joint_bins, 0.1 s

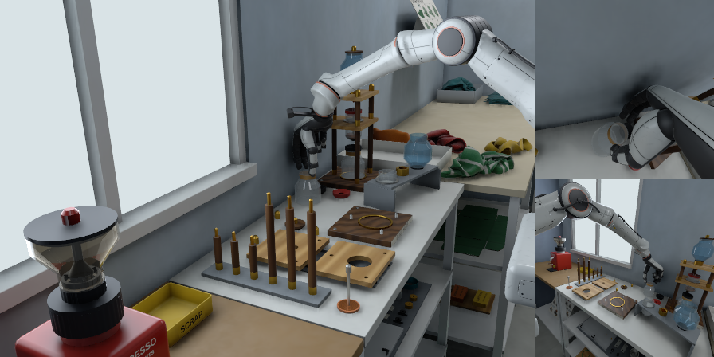R joints 18 50 66 -37 39 33, 823 -284 119, 0 0 -100, 74 -68 0, 63, tips 22 24 176, 34 109 178, 9 109 177, -14 57 94, -31 55 85. Torso joints 531. Base. Camera 121 1099 593, 50 -81 -31, -86 -51 -5

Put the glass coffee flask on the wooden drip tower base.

128 129 130 127 125 131 104 128 128 128 128 127 128 128 127 128 128 128 128 128 128 128 128 128 128 128
